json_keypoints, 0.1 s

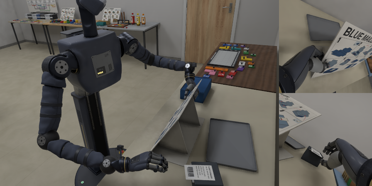R 599 -125 845, 65 52 -56, 44 35 83, 25, tips 15 27 124, 21 67 126, 4 67 125, -12 67 121, -28 70 110. L 409 362 876, -4 -90 -43, -84 -20 50, 0, tips 15 -40 124, 21 -52 125, 4 -53 125, -12 -53 121, -27 -51 109. Base. Camera 990 -619 1543, -62 62 -48, 73 68 -6
{"right": {"points": [521.3, -187.4, 911.8, 589.2, -133.0, 826.1, 608.9, -117.4, 863.5], "thumb": [14.7, 26.7, 124.2], "index": [20.9, 66.8, 125.5], "middle": [4.1, 66.7, 125.5], "ring": [-12.4, 67.2, 121.4], "little": [-27.9, 69.9, 109.6]}, "left": {"points": [413.7, 470.3, 927.6, 400.5, 360.1, 880.8, 417.3, 364.2, 870.8], "thumb": [15.3, -39.6, 124.0], "index": [20.8, -52.4, 125.4], "middle": [4.3, -53.0, 124.7], "ring": [-12.0, -52.7, 121.2], "little": [-27.5, -51.0, 109.2]}, "base": [0.0, 0.0, 0.000]}

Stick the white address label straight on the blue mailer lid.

{"right": {"points": [527.9, -181.6, 908.8, 595.9, -127.6, 822.9, 615.7, -111.9, 860.4], "thumb": [14.8, 27.2, 124.8], "index": [20.7, 66.7, 125.7], "middle": [4.2, 66.8, 125.5], "little": [-27.9, 69.7, 109.6]}, "left": {"points": [413.2, 469.8, 928.4, 399.9, 359.7, 881.6, 416.9, 363.8, 871.4], "thumb": [17.3, -58.8, 116.4], "index": [20.1, -42.8, 121.3], "middle": [4.0, -49.8, 123.1], "ring": [-12.5, -51.1, 120.8], "little": [-25.5, -49.0, 108.2]}, "base": [-0.1, 0.0, 0.000]}
